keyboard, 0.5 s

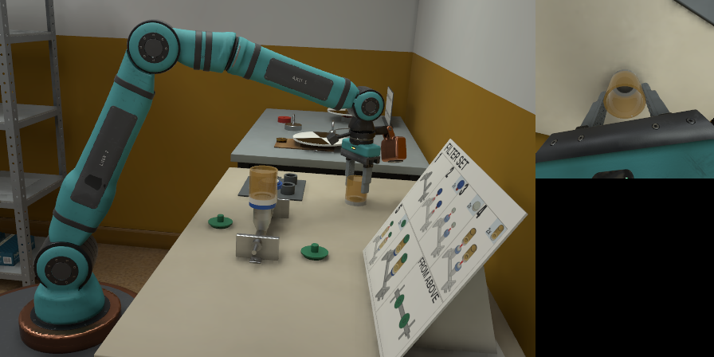R 262 442 1380, 0 100 0, -48 0 88, 58. Camera 1273, 1 30 95, 100 -4 0

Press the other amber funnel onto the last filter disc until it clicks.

> a56 r56 s43 q7 x11
